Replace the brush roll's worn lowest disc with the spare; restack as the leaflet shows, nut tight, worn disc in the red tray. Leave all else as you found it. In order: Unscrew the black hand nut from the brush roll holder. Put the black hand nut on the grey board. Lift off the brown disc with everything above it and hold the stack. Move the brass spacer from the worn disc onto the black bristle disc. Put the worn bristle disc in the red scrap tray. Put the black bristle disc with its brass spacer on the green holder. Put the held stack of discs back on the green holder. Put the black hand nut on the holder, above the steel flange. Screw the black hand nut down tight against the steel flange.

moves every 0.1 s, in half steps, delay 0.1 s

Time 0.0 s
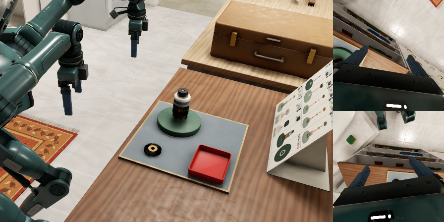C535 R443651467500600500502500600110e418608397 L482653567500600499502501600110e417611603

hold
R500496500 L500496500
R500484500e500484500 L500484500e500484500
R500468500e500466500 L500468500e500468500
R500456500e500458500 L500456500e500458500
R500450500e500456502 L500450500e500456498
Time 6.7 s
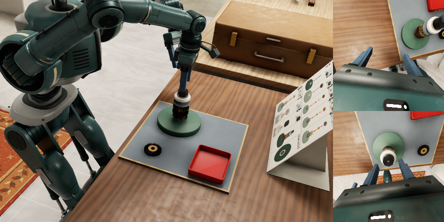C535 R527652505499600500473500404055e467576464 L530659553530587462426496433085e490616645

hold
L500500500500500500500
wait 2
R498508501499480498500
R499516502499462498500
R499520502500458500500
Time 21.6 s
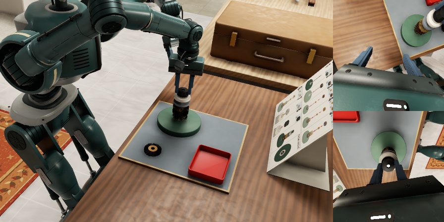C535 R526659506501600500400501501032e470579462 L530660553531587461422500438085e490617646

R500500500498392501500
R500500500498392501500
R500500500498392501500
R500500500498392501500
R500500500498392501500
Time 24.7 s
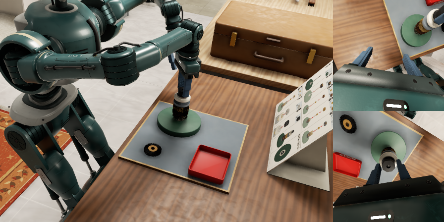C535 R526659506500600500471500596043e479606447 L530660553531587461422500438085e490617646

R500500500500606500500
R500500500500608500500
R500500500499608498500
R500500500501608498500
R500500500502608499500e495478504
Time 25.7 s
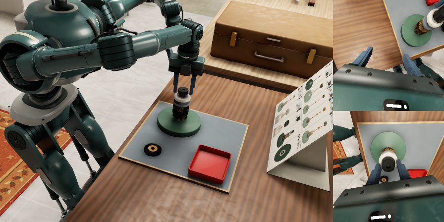C535 R526659506500600500597500476043e477597449 L530660553531587461422500438085e490617646

R500500500500608500500e491474513
R500500500500608500500
R500498500500608500500
R500498500502608499500
R500500500502608499500
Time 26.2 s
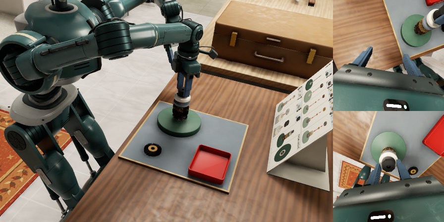C535 R526659506500600500528500404043e475591452 L530660553531587461422500438085e490617646

R500500500500608500500
R500500500500608500500e491472521
R500500500500608500500
R500500500500608500500
R500500500500608500500
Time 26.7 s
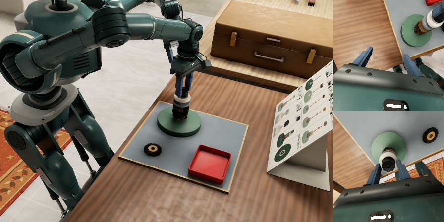C535 R526659506500600500432500427043e472585456 L530660553531587461422500438085e490617646

R500500500500608500500
R501500502502608499500
R500500500502608499500
R498500501501602502500
R500498500501582502500
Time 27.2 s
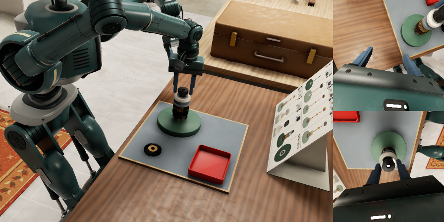C535 R526659506501600500402501521043e469579462 L530660553531587461422500438085e490617646

R502498499500556500500
R500500500500528500500
R500500500
hold
R500500500500500500460
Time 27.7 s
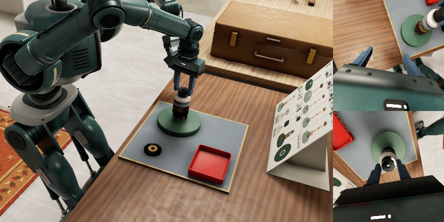C535 R526659506500600500416500554043e468576466 L530660553531587461422500438085e490617646

R500500500500500500460
R500500500500500500460
R500500500500500500467
R500500500500492500500
R500500500500452500500e502504491
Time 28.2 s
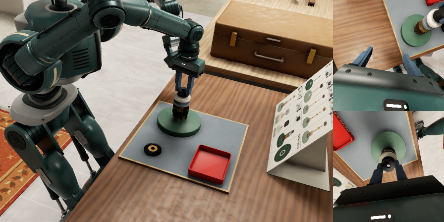C535 R526659506500600500416500554033e468576466 L530660553531587461422500438085e490617646

R500500500500412500500
R500500500499396498500
R500500500499394498500
R500500500499392498500
R500500500499392498500
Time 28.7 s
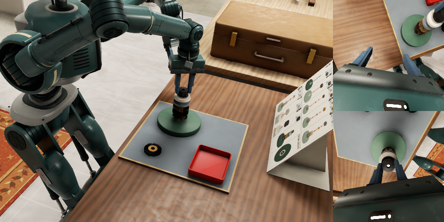C535 R526659506500600500402500481033e470580460 L530660553531587461422500438085e490617646

R500500500499392498500
R500500500499392498500
R500500500499392498500
R500500500499392498500
R500500500499392498500e507518488
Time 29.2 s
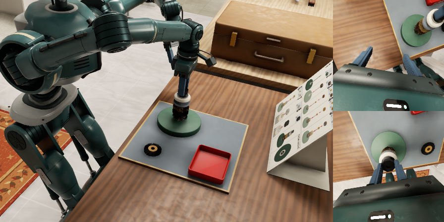C535 R526659506500600500476500403033e473588454 L530660553531587461422500438085e490617646

R500500500499392498500
R500500500500390500500
R500500500500390500500
R500500500499392498500
R500500500500394500500e504516493
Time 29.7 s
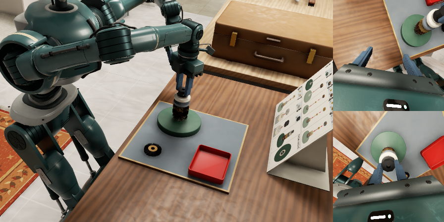C535 R526659506500600500572500430033e475594450 L530660553531587461422500438085e490617646

R500500500500392500500
R501500502500392500500
R501500502500392500500
R501500502500392500500
R500500500500390500500e503512497
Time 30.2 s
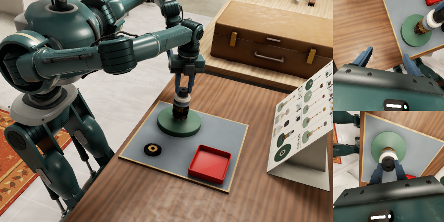C535 R526658506500600500599500516033e477599448 L530660553531587461422500438085e490617646

R500500500500392500500
R500500500500392500500
R500500500500392500500
R500500500500392500500
R500500500500396500500
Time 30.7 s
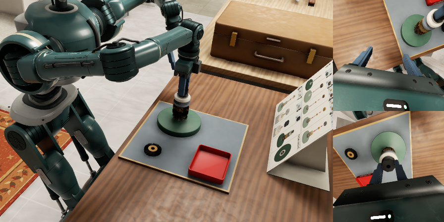C535 R527658506500600500527500596033e478604447 L530660553531587461422500438085e490617646

R500500500500418500500e502504499
R500500500499444498511
R500500500499470498500
hold
hold
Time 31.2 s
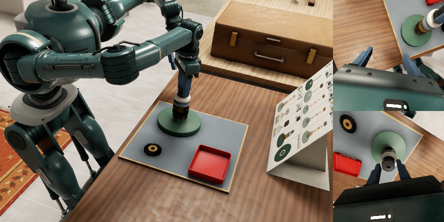C535 R527658506501600500471500596044e479606447 L530660553531587461422500438085e490617646

hold
hold
R500500500500546500500
R500500500500592500500
R500500500500608500500
R498500501500608500500
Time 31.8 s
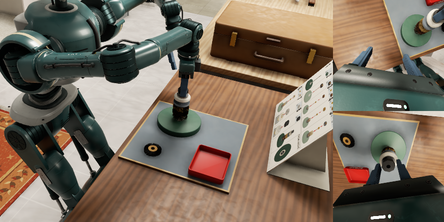C535 R527658506501600499515500599044e478605447 L530660553531587461422500438085e490617646

R498500501502608499500e495480504
R500500500502608499500
R500500500502608499500
R500500500500608500500
R500500500500608500500
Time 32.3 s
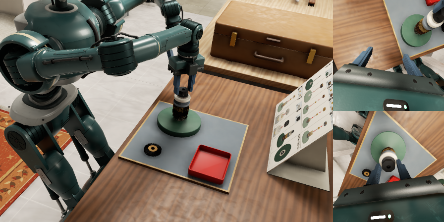C535 R526658506501600500593499537044e477600448 L530660553531587461422500438085e490617646

R500500500502608499500
R500500500502608499500e494478508
R500500500500608500500
R501500502500608500500
R500500500500608500500
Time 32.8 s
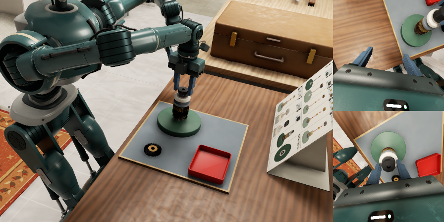C535 R526659506500600499579499439044e476595450 L530660553531587461422500438085e490617646

R499500498502608499500
R500500500502608499500e491474511
R500500500500608500500
R500498500500608500500
R500500500500608500500
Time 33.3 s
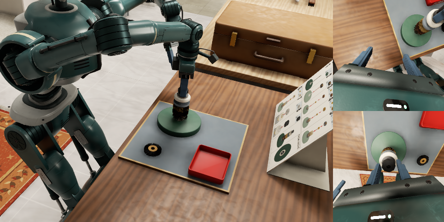C535 R526659506500600500487500401044e474589453 L530660553531587461422500438085e490617646

R500500500500608500500
R500500500500608500500
R500500500502608499500
R500500500502606499500e488472524
R500500500500606500500
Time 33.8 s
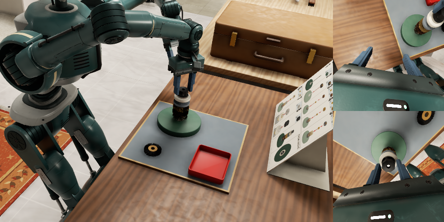C535 R526659506501600500413501452044e471583457 L530660553531587461422500438085e490617646

R501498502501608502500
R500500500501604502500
R499500498500580500500
R500500500500550500460
R500500500500524500460
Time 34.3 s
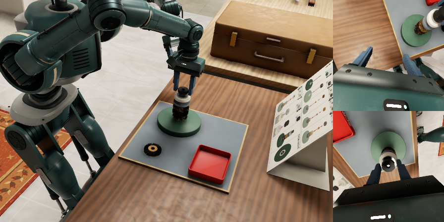C535 R526659506500600500411501546044e468577465 L530660553531587461422500438085e490617646

R500500500500506500460
R500500500500500500500
R500500500500492500500
R500500500500454500500
R500500500500412500500
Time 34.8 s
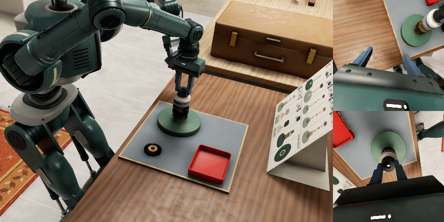C535 R526659506500600500411500546032e468577465 L530660553531587461422500438085e490617646

R500500500500394500500
R500500500500392500500
R500500500499392498500
R500500500499392498500
R500500500499392498500
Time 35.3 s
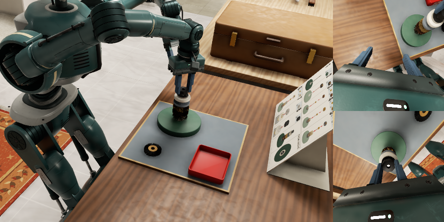C535 R526659506500600500414500449032e471583458 L530660553531587461422500438085e490617646

R500500500499392498500e506518486
R500500500499392498500
R500500500499392498500
R500500500499392498500
R500500500499392498500
